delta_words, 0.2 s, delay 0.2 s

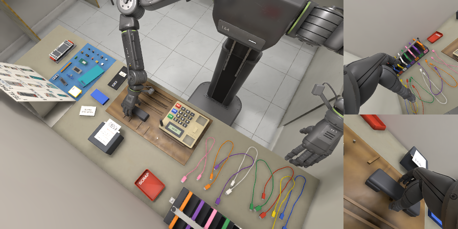R -220 874 365, 0 100 0, -56 0 -83, 63, tips 12 2 105, 17 77 106, 3 77 105, -10 78 102, -23 79 90. L 346 530 106, 0 100 0, 58 0 81, 81, tips 13 10 103, 18 -89 104, 3 -90 105, -11 -90 102, -24 -88 86. Base. Camera 1738, -3 93 36, 100 3 0

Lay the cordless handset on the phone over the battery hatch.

R down 4 tipaway 0 close 27t500515500i501486500m500486500r500485500l500484501 L right 0 B500500500
